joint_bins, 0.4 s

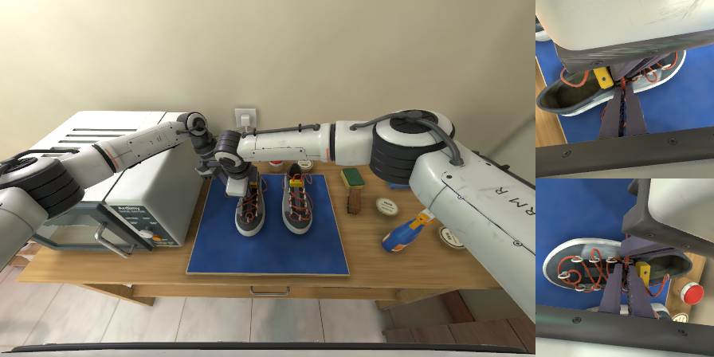R joints 86 -5 -107 68 75 -71 -5, 530 70 107, 29 -3 -96, 95 -10 29, 10. L joints 72 25 -83 61 -81 77 -72, 543 107 94, -13 -36 -92, -97 25 4, 5. Torso joints 362. Base. Head 0 49. Camera 148 0 608, 66 0 -75, 0 -100 0

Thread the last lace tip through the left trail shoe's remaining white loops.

127 129 127 129 126 131 128 1 128 128 128 128 128 128 128 0 128 128 128 128 128 128
